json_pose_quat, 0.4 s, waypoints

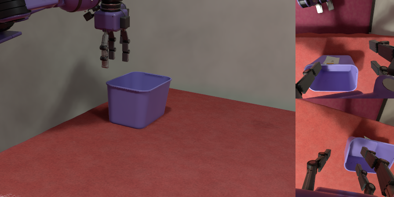R 653 -12 1049, 4 12 -99, 21 97 13, 80. L 575 240 1050, 0 0 -100, 0 100 0, 128. Camera 1033 -1347 1331, -17 94 -28, 98 20 8
{"right": {"position": [0.653, -0.012, 1.049], "rotation": [0.012, 0.108, 0.992, 0.062], "gripper": 0.080}, "left": {"position": [0.575, 0.240, 1.050], "rotation": [0.000, 0.001, -1.000, 0.000], "gripper": 0.128}}

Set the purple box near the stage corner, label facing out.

{"right": {"position": [0.635, -0.017, 1.061], "rotation": [0.010, 0.108, 0.992, 0.062]}}
